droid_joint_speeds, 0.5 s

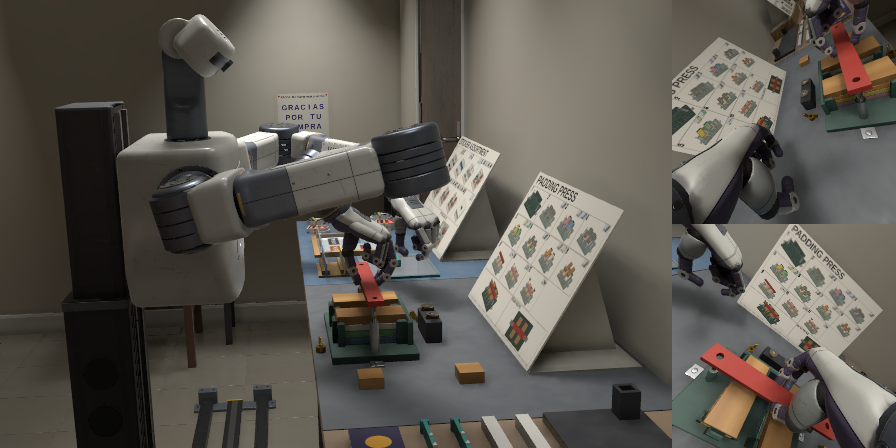R joints 104 16 -96 137 66 -98 120, 361 -1 917, 0 1 -100, 100 0 0, 22, tips 15 26 124, 24 63 126, 6 63 125, -10 42 56, -22 42 51. L joints 98 70 -101 117 101 -50 -16, 476 217 888, -1 -1 -100, -50 86 0, 17, tips 17 -24 106, 17 -70 108, 6 -43 75, -10 -41 66, -21 -39 60. Torso joints 590. Base. Camera 213 -1449 1328, 6 98 -21, 100 -7 -3

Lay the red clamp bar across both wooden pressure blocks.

[-0.01, -0.03, -0.03, 0.01, -0.03, -0.03, 0.05, 0.92, 0.000, 0.000, 0.000, 0.000, 0.000, 0.000, 0.000, 0.000, 0.000, 0.000, 0.000, 0.000, 0.000, 0.000, 0.000, 0.00, 0.00, 0.00, 0.00, 0.00, 0.00, 0.00, 0.82, 0.000, 0.000, 0.000, 0.000, 0.000, 0.000, 0.000, 0.000, 0.000, 0.000, 0.000, 0.000, 0.000, 0.000, 0.000, 0.000, 0.000, 0.000, 0.000]
